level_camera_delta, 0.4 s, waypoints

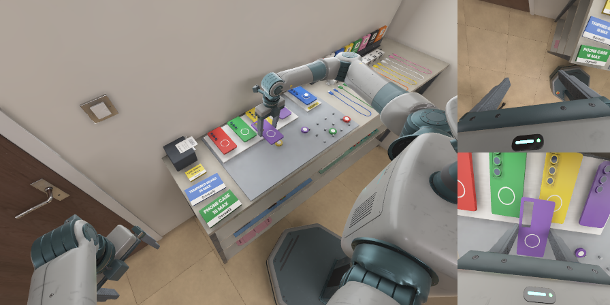R 136 793 681, 0 100 -1, 83 0 56, 77. L -282 613 73, 0 100 0, 59 0 81, 128. Base. Camera 866, -5 82 57, 100 6 0

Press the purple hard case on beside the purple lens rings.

R550499614501500500490 L500500500500500500500 B500500500
